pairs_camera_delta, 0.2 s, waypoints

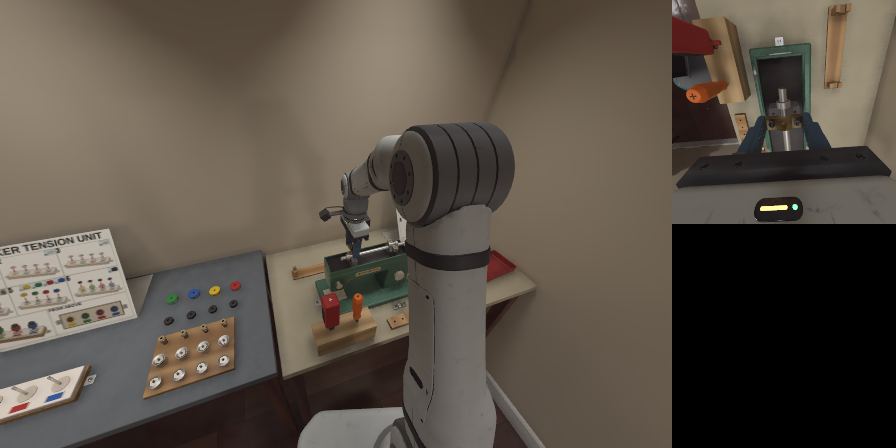R 52 75 753, 0 78 63, -32 -59 74, 49. Base. Camera 767, 0 -79 -62

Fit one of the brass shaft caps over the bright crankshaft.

position x=+0 y=+1 z=+1 rotation rx=+0.1 ry=+0.0 rz=+0.0 grip=-12 | base forward=+0 left=+0 turn_left=+0.0
